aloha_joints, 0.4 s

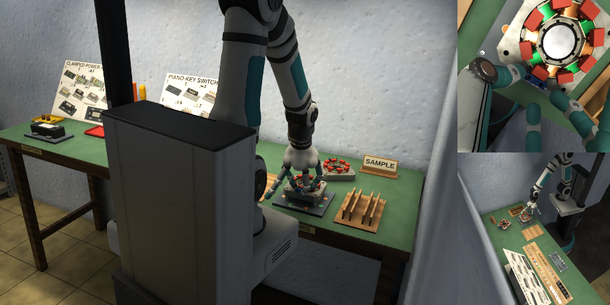R joints -5 3 140 3 26 100, 443 40 83, 20 4 -98, -13 -99 -6, 39, tips 0 -28 147, 113 -37 129, 16 22 146, -16 22 147, -110 -35 132. Torso joints 630. Base. Camera -499 -435 644, 72 57 -40, 63 -78 0
[-0.088, 0.051, 2.438, 0.048, 0.447, 1.753, 0.24, 0.000, -0.028, 0.147, 0.113, -0.037, 0.129, 0.016, 0.022, 0.146, -0.016, 0.022, 0.147, -0.110, -0.035, 0.132, 0.630, 0.000, 0.000, 0.000]

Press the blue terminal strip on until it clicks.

[-0.093, 0.087, 2.446, 0.052, 0.401, 1.752, 0.24, 0.000, -0.028, 0.147, 0.113, -0.037, 0.129, 0.015, 0.021, 0.146, -0.015, 0.021, 0.146, -0.113, -0.036, 0.129, 0.630, 0.000, 0.000, 0.000]
